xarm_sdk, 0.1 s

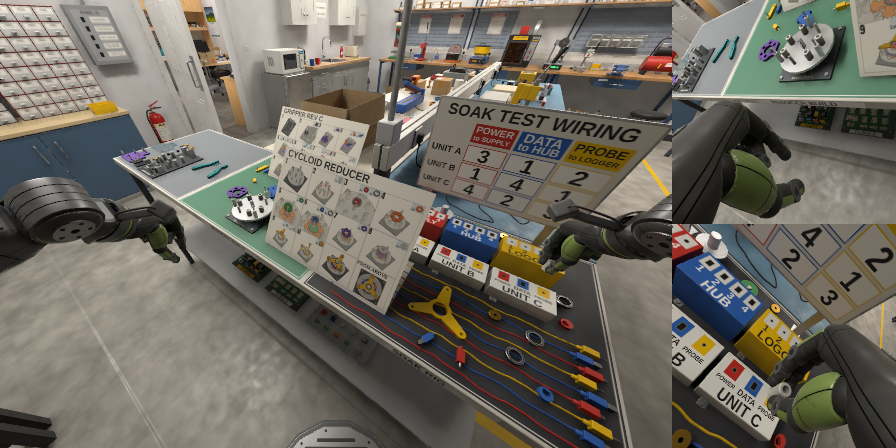R 393 -437 1035, 0 -1 -100, 89 -46 0, 7, tips 15 37 124, 24 57 126, 6 60 125, -10 43 56, -22 42 51. L 432 345 1032, 1 0 -100, -99 -13 -1, 12, tips 15 -28 125, 15 -66 126, 6 -44 74, -10 -40 66, -21 -39 60. Base. Head 0 41. Camera 105 0 1398, 75 0 -66, 0 -100 0
right.set_servo_cartesian([392.5, -436.8, 1035.1, 179.9, 0.8, 62.7])
right.set_gripper_position(61)
right.move_thumb(14.8, 36.7, 124.4)
right.move_index(23.9, 57.2, 125.6)
right.move_middle(6.1, 60.0, 125.3)
right.move_ring(-10.0, 43.0, 55.6)
right.move_little(-21.8, 41.8, 50.7)
left.set_servo_cartesian([432.4, 344.7, 1031.6, -179.5, -0.1, -82.3])
left.set_gripper_position(102)
left.move_thumb(15.2, -28.2, 124.6)
left.move_index(15.0, -65.6, 125.9)
left.move_middle(6.1, -43.8, 73.9)
left.move_ring(-9.8, -40.2, 65.8)
left.move_little(-21.5, -38.9, 59.5)
base.move(0.0, 0.0, 0.0)
head.move(0.1, 41.3)

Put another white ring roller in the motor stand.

right.set_servo_cartesian([390.0, -383.9, 1048.2, 180.3, 0.6, 62.8])
right.set_gripper_position(0)
right.move_thumb(15.7, 46.3, 121.4)
right.move_index(22.8, 52.0, 123.9)
right.move_middle(6.0, 55.1, 123.4)
right.move_ring(-10.1, 43.3, 55.4)
right.move_little(-21.4, 41.8, 50.6)
left.set_servo_cartesian([432.3, 344.6, 1031.6, -179.6, -0.2, -82.3])
left.set_gripper_position(100)
left.move_thumb(15.1, -27.9, 124.6)
left.move_index(14.8, -65.4, 125.8)
left.move_middle(5.9, -44.2, 73.4)
left.move_ring(-9.8, -40.2, 65.9)
left.move_little(-21.3, -39.1, 59.3)
head.move(0.2, 41.3)
